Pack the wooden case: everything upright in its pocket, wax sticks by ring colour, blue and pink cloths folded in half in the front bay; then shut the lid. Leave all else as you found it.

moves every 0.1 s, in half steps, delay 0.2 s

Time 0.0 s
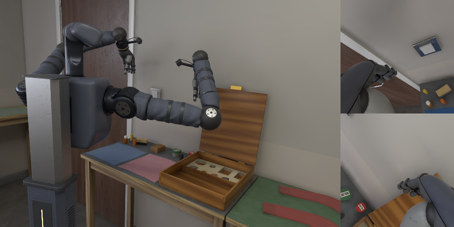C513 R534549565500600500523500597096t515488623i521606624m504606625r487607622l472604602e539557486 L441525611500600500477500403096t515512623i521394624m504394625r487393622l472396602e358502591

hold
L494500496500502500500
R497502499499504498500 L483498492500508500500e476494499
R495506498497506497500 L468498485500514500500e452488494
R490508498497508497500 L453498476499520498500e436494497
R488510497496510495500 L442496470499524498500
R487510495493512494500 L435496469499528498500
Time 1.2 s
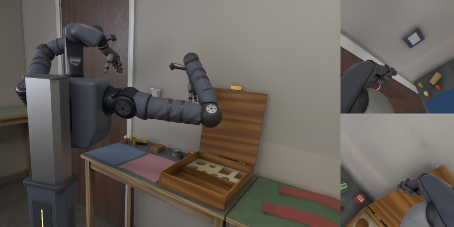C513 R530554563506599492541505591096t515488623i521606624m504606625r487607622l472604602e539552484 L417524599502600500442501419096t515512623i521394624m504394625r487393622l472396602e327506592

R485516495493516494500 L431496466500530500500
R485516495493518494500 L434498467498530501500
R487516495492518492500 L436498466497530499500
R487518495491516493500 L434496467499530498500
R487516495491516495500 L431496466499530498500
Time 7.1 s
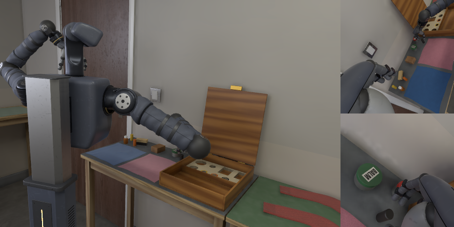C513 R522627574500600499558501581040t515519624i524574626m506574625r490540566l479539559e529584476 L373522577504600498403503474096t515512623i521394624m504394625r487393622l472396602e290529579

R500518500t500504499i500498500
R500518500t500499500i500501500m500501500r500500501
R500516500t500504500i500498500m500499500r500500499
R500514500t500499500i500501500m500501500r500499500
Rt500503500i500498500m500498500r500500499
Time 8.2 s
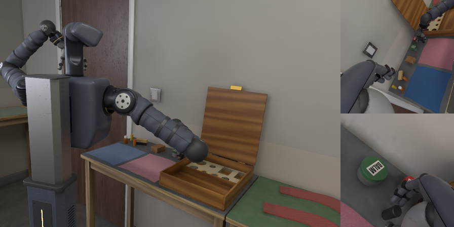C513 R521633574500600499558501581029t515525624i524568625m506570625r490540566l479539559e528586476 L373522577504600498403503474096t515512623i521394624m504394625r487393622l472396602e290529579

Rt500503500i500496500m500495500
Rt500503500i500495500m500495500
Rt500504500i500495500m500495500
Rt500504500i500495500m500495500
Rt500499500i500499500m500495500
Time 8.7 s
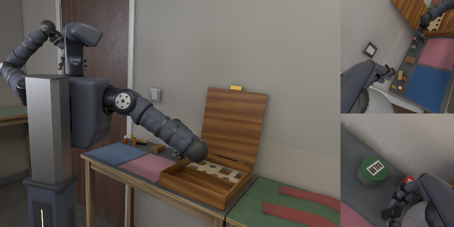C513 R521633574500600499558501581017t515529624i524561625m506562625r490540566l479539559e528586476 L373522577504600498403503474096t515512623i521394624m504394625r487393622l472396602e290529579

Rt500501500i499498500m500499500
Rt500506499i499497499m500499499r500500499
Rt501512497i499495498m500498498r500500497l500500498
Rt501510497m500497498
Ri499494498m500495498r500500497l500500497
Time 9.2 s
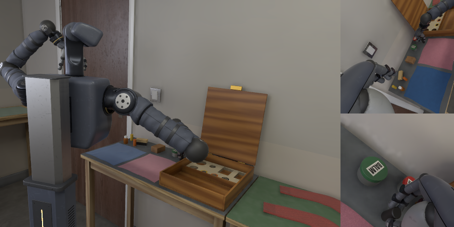C513 R522633574500600499558501581014t515530625i524559626m506559626r490540566l479539559e528586476 L373522577504600498403503474096t515512623i521394624m504394625r487393622l472396602e290529579

Rr500500497
Rt501509498l501501498
Rr500500497l501501498
hold
Rr500500497l500500498
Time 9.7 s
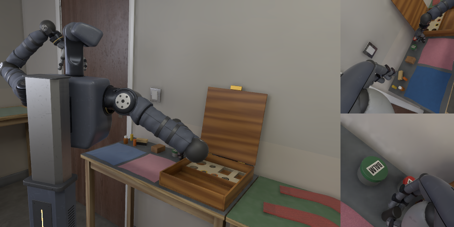C513 R521633574500600499558501581013t515531624i524558625m506559625r491540561l479540555e528586476 L373522577504600498403503474096t515512623i521394624m504394625r487393622l472396602e290529579

hold
Rr499501497l500500498
R500492500
R500480500
R499466498r500501499l500501499
R499456498e517472499
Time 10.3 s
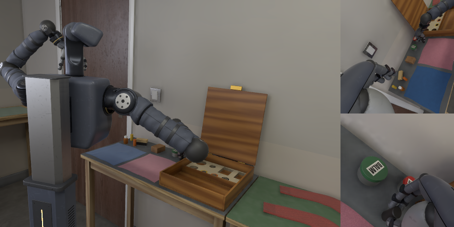C513 R522631574500600499558501581013t515531624i524558625m506559625r490541557l479540552e528585476 L373522577504600498403503474096t515512623i521394624m504394625r487393622l472396602e290529579

R499450498
R502446499r500502499l500501499
R503446497
R504446494
R514454481
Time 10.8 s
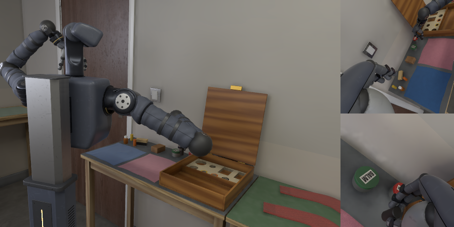C513 R522618574500600500558500581013t515531624i524558625m506559625r490542556l478542551e532579477 L373522577504600498403503474096t515512623i521394624m504394625r487393622l472396602e290529579

R531466465
R542480452
R550492444
R554500442t502511497
R555500440
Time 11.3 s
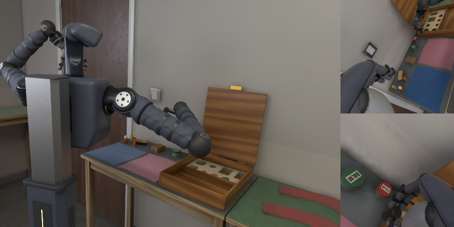C513 R529609565500600500558501581013t515531624i524558625m506559625r490543556l478542550e526583467 L373522577504600498403503474096t515512623i521394624m504394625r487393622l472396602e290529579

R555500440t502512497i499493498m500495498
R553500441t502513497
R554500442
R554500442500500500500
R553500441e472504470
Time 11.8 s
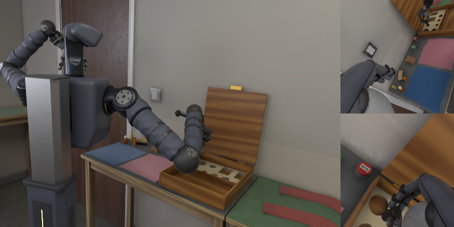C513 R544609549500600500558500581012t515531624i525558626m506559625r490543556l478542550e514591455 L373522577504600498403503474096t515512623i521394624m504394625r487393622l472396602e290529579

R553500441e478500473
R554500442e480502478
R552500443e484500483
R552502443
R550506444
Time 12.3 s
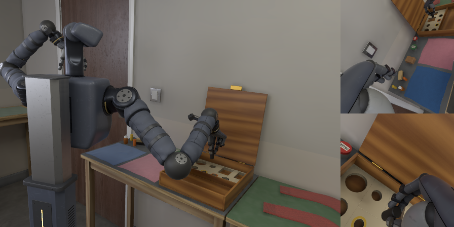C513 R558609532500600500558500581012t515531625i525558626m506559625r490543556l478542550e508591448 L373522577504600498403503474096t515512623i521394624m504394625r487393622l472396602e290529579

R542518452
R531532465
R519538479
R511540489
R503538497
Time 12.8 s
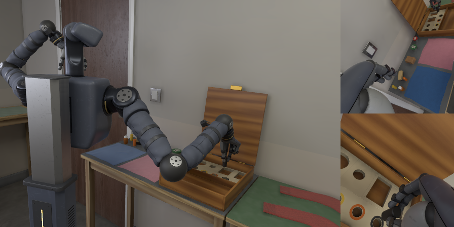C513 R570614520499600500558500581012t515531625i525558626m506559625r490543556l478542550e504593446 L373522577504600498403503474096t515512623i521394624m504394625r487393622l472396602e290529579

R500536500
R500532500
R500528500
R500518500
hold
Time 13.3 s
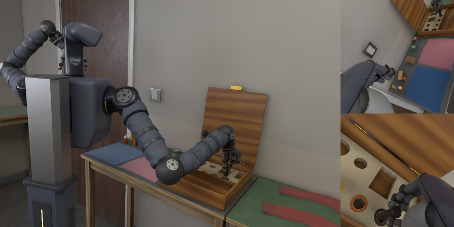C513 R570624519500600500558500581012t515531625i525558626m506559625r490543556l478542550e502596446 L373522577504600498403503474096t515512623i521394624m504394625r487393622l472396602e290529579

hold
R498500501
R500504500
R500506500
R500508500t503512497
R500508500
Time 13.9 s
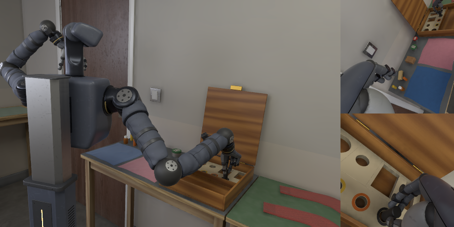C513 R570626519500600500558500581012t515531625i525558626m506559625r490543556l478542550e501596446 L373522577504600498403503474096t515512623i521394624m504394625r487393622l472396602e290529579

R500508500
R500510500
R500510500
R500508500
R500508500
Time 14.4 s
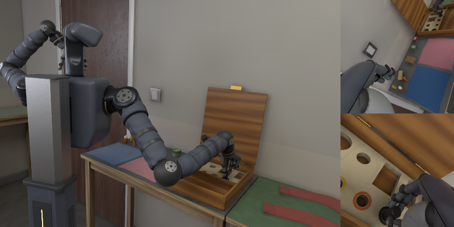C513 R570629519500600500558500581012t516531625i525559626m506559625r490543556l478542550e500597447 L373522577504600498403503474096t515512623i521394624m504394625r487393622l472396602e290529579

R500506500
hold
R500502500
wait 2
Rt501506498i499496499m500497499
Rt499500500i500499500m500499500
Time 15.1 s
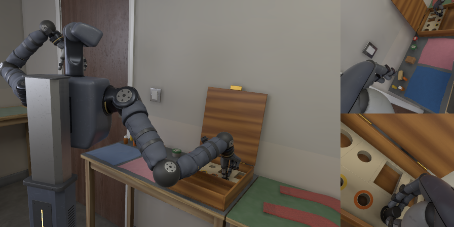C513 R570630519500600500558500581014t516530625i525559626m506559625r490543556l478542550e500597447 L372522577504600498403503474096t515512623i521394624m504394625r487393622l472396602e290529579

Rt500499500i500502500m500502500
Rt500498500i500503500m500503500
Rt500497500i500504500m500504500
Rt500496500i500507500m500505500r500499502l500499501
Rt500498500i499505500r500497503l501498505
Rt500500499r500498506l500499504
Rt500501500i499500500r500499504l501498504
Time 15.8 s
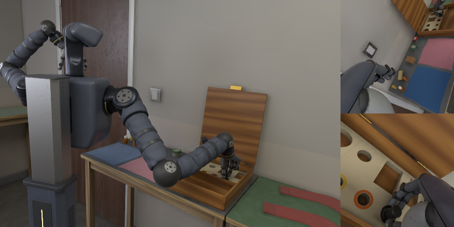C513 R571630519500600500558500581024t515526625i525566626m506565625r490542557l478541552e500598447 L373522577504600498403503474096t515512623i521394624m504394625r487393622l472396602e290529579

Rl500499504
Ri500499499r500500502l501499504
Rl500500503
Rr500500502
Rr500500502l500500501
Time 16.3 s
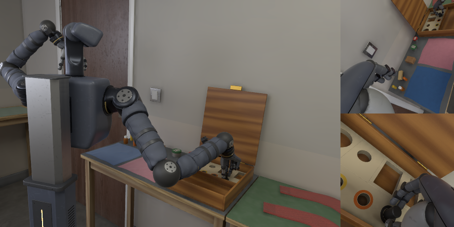C513 R571630519500600500558500581023t516527625i524565625m506566625r490541563l478539559e500598447 L373522577504600498403503474096t515512623i521394624m504394625r487393622l472396602e290529579

hold
R500494500r500500502
R500482500
R500468500i500501501m500501500
R500458500
R500452500i500501500
R498448501
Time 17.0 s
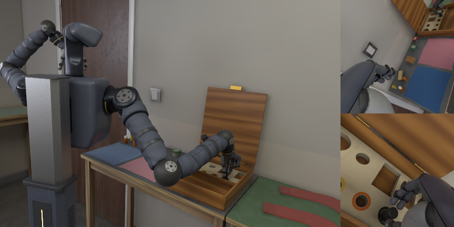C513 R571625519500600500558500581024t516527625i524566626m506566625r490541566l478539559e502596446 L373522577504600498403503474096t515512623i521394624m504394625r487393622l472396602e290529579

R496448506t499498500i500501500m500501500
R492450512500504500500
R480458526503508501500t500497500i500503500m500503500
R469474544503514503500e514494507
R459488557503516503500t500496500i500504500m500504500
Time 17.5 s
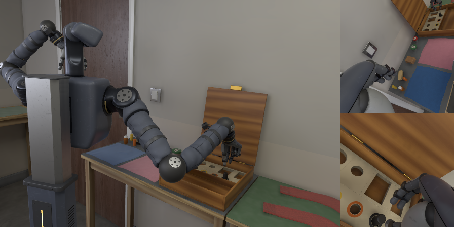C513 R569612521500600500560500580027t515526625i524568626m506567625r490541566l478539559e506592447 L373522577504600498403503474096t515512623i521394624m504394625r487393622l472396602e290529579

R457496562503518503500i500503500
R455498563505520502500t500496500i500504500m500504500
R455500563505518502500
R455500563505518502500t500496500i500504500m500504500
R455500563504520505500
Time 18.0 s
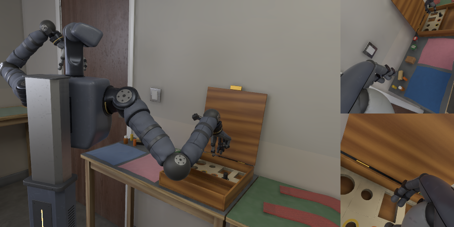C513 R558609537498600504572498569037t515521625i524573626m507573625r490541566l478539559e510593452 L373522577504600498403503474096t515512623i521394624m504394625r487393622l472396602e290529579

R455500563504518505500t500496500i500504500m500504500
R455500563505518502500
R455500563505518502500t500496500i500504500m500504500
R455498563504518505500e542478552
R455498563504520505500t500496500i500504500m500504500e546472557
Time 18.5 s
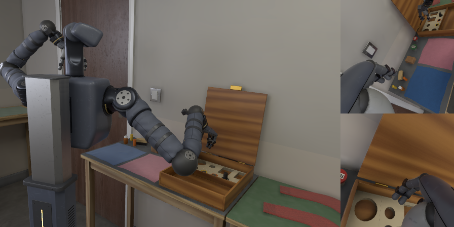C513 R545609555497600509583498555047t515516625i524578626m507578626r490541566l478539559e519592463 L373522577504600498403503474096t515512623i521394624m504394625r487393622l472396602e290529579

R454500561505520502500
R454500561505518502500t500495500i500504500m500504500
R455500563504518505500
R455502563504520505500t500496500i500504500m500504500
R454502561505520502500
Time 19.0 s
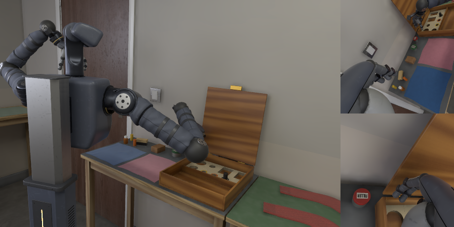C513 R533609572496599514592498539058t515511625i524583626m507583626r490541566l478539559e530585482 L373522577504600498403503474096t515512623i521394624m504394625r487393622l472396602e290529579

R452500562505518502500t500496500i500504500m500504500
R453500563504516505500
R456506560503516503500t500496500i500503500m500503500
R461518551505514502500
R470532537503510501500
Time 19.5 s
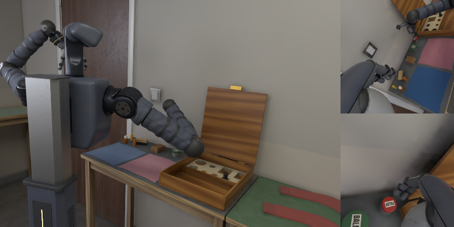C513 R521609589496598518598500522068t514506625i524588626m507588626r490541566l478539559e525595508 L373522577504600498403503474096t515512623i521394624m504394625r487393622l472396602e290529579

R484542520503506501500
R495544509
R499544503
R500544500500500500500
R499540498
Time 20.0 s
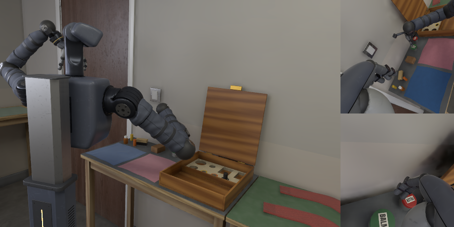C513 R516619597497598521599500515071t514504625i524590626m507589625r490541566l478539559e519601512 L373522577504600498403503474096t515512623i521394624m504394625r487393622l472396602e290529579

R499534498
R500530500
R500526500
R500522500
R500520500e502500495
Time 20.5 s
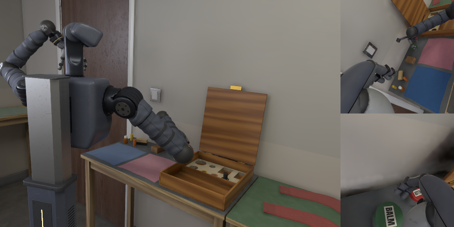C513 R516629597497598521599500515071t514504625i524590626m507589625r490541566l478539559e517604509 L373522577504600498403503474096t515512623i521394624m504394625r487393622l472396602e290529579

R500518500
R500514500
hold
hold
hold
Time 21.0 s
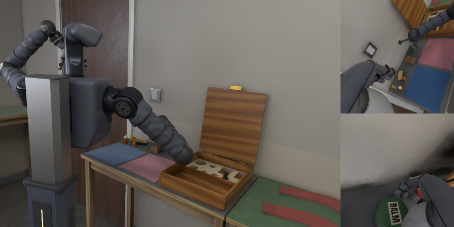C513 R515634597497598521599500515071t514504625i524590626m507589625r490541566l478539559e517604508 L373522577504600498403503474096t515512623i521394624m504394625r487393622l472396602e290529579

Rt501502500i500496500m500495500
hold
Rt500503500i500496500m500495500
Ri500496500m500495500
Rt500502500i500496500m500495500
Rt500503500i500496500m500495500
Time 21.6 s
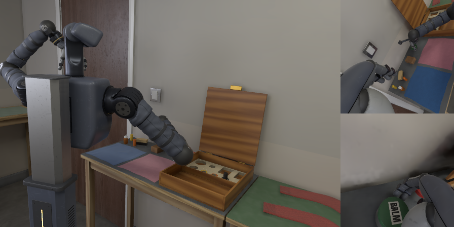C513 R515634597497598521599500515064t515506625i524585626m507584626r490541566l478539559e517604508 L373522577504600498403503474096t515512623i521394624m504394625r487393622l472396602e290529579

Ri500495500m500495500
Rt500503500i500495500m500494500
Rt500503500i500495500m500494500
Rt500498500i500495500m500500499
Ri500494500
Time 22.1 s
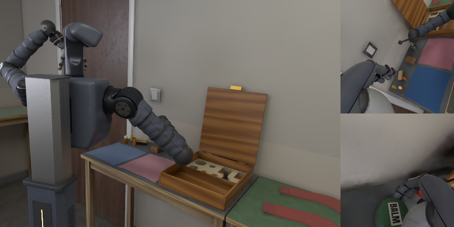C513 R516634597497598521599500515054t515508625i524578626m507577626r490541566l478539559e517604508 L373522577504600498403503474096t515512623i521394624m504394625r487393622l472396602e290529579

Rt500502499i500499499m500497499
Rt501509499i499499499m500495499r500500499l500500499
Rt501514499i499497499m500493499r500500497l501500497
Ri499495500
Rt500513500i500493500m499492499r500500497l501501497
Rr500500497l501501497
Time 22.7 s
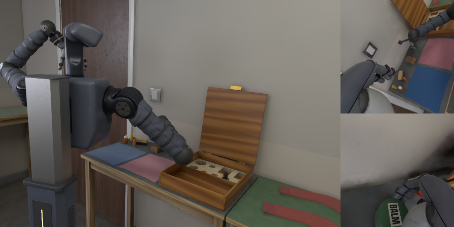C513 R515634597497598521599500515052t515509624i524576625m507576625r490541564l479539558e517604508 L373522577504600498403503474096t515512623i521394624m504394625r487393622l472396602e290529579

hold
Rt500513499r499500497l500500498
hold
Rm500493498r500501497l500500498
R499494498
R499484498
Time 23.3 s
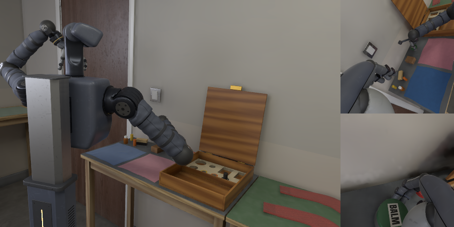C513 R516634597497598521599500515051t515508624i524575626m506575625r490540559l479540553e517604508 L373522577504600498403503474096t515512623i521394624m504394625r487393622l472396602e290529579

R499468498r499501499l500501499
R499456498
R499450498
R499448498i499495499r500501499l500501499
R501448497
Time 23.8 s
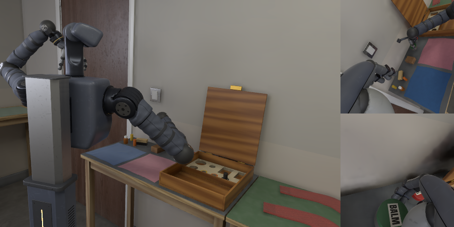C513 R515626596497598521599500515051t515508624i524575626m506575625r490542557l478541552e519603510 L373522577504600498403503474096t515512623i521394624m504394625r487393622l472396602e290529579

R500448494
R508452488e515480505
R520458476e522476486
R533472464e525476466
R541486454
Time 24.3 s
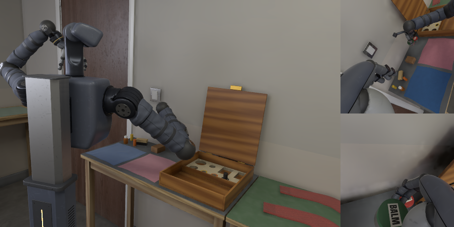C513 R516613594497598521599500515051t515508624i524575626m506575625r490543556l478542551e522598511 L372522577504600498403503474096t515512623i521394624m504394625r487393622l472396602e290529579

R547496452
R547500452
R547500452
R546498450
R548498449
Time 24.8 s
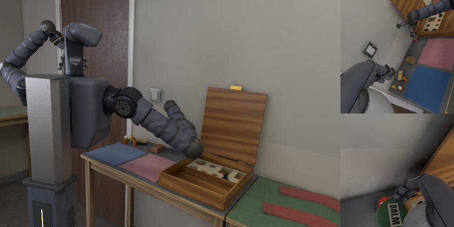C513 R528610582497598521599500515051t515508624i524575626m506575625r490543556l478542551e528591494 L373522577504600498403503474096t515512623i521394624m504394625r487393622l472396602e290529579

R549498451
R547498452
R547498452
R542504456
R536516463
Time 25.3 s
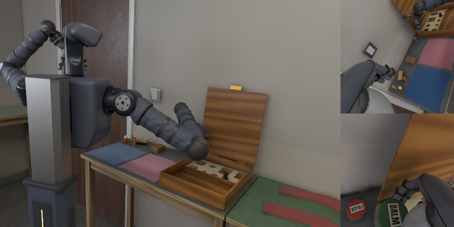C513 R541610568497598521599500515051t515508624i524575626m506575625r490543556l478542551e527587475 L373522577504600498403503474096t515512623i521394624m504394625r487393622l472396602e290529579

R525526476
R513532490
R504534500e494504492
R501532502
R501528502
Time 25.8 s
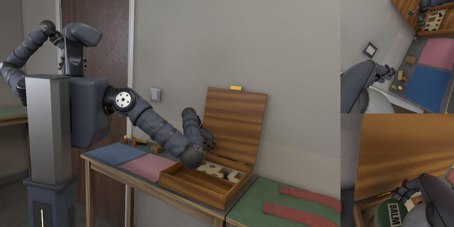C513 R548616561497598521599500515051t515508624i524575626m506575625r490543556l478542551e523590469 L373522577504600498403503474096t515512623i521394624m504394625r487393622l472396602e290529579

R500526500
R500522500
R500522500
R498520501
R497518499
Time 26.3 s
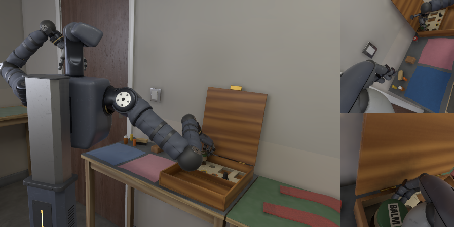C513 R549623561497598521599500515051t515508624i524575626m506575625r490543556l478542551e521593468 L373522577504600498403503474096t515512623i521394624m504394625r487393622l472396602e290529579

R499514498
hold
Rt499513499m501492498
hold
hold
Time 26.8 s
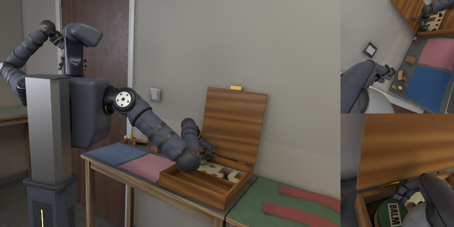C513 R548627561497598521599500515051t515508624i524575626m506575625r490543556l478542551e520594467 L373522577504600498403503474096t515512623i521394624m504394625r487393622l472396602e290529579

hold
R500502500500502500500
R500508500
R500512500500504500500
R500510500500504500500
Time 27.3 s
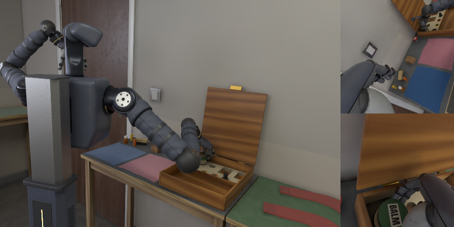C513 R548627561497598521599500514052t514508624i524575626m507575625r490543556l478542551e520594468 L373522577504600498403503474096t515512623i521394624m504394625r487393622l472396602e290529579

R500510500500504500500t501513500
R500510500500504500500
R500510500500504500500
R499510498
hold
